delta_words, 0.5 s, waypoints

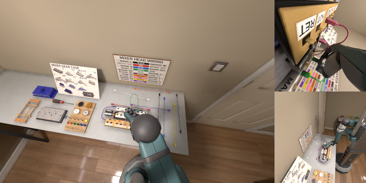R -38 805 345, 29 34 90, -95 -3 32, 0, tips 18 44 107, 19 55 108, 7 45 63. Base. Head 82 58. Camera 931, 0 85 53, 100 0 0

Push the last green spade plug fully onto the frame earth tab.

R right 1 down 10 tipaway 0t505525478i506477481m500500500 B500500500
